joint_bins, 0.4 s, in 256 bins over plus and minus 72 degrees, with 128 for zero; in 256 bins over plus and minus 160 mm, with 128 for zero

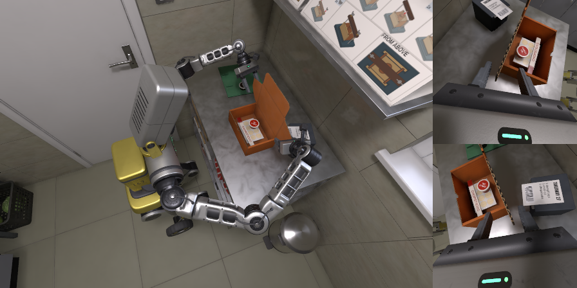R joints 85 38 -57 71 -73 84 -41, 570 -142 158, 17 68 -71, 97 -25 0, 56. L joints 91 39 -67 58 -61 86 -57, 584 180 161, 13 -73 -67, -99 -17 0, 56. Torso joints 277. Base. Camera 129 -431 933, 18 43 -88, 93 -38 0

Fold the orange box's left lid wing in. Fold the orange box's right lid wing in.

127 128 128 129 128 127 128 129 127 128 128 129 128 127 128 129 128 128 128 128
